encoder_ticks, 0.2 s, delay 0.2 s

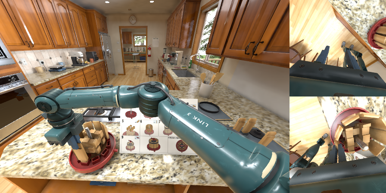R joints 98 -15 -96 60 101 -87 8, 440 156 167, 0 0 -100, 92 -40 0, 6. L joints 107 80 -84 105 -81 112 -145, 377 424 271, -1 2 -100, 15 -99 -2, 52. Torso joints 486. Base. Camera 115 -29 526, 83 -28 -48, -31 -95 0
3164,1874,961,2726,3195,1056,2135,6,3265,2954,1088,3240,1122,3319,401,52,486,0,0,2048

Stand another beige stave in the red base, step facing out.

3149,1872,939,2727,3193,1078,2130,0,3263,2954,1086,3239,1121,3317,400,52,487,0,0,2048
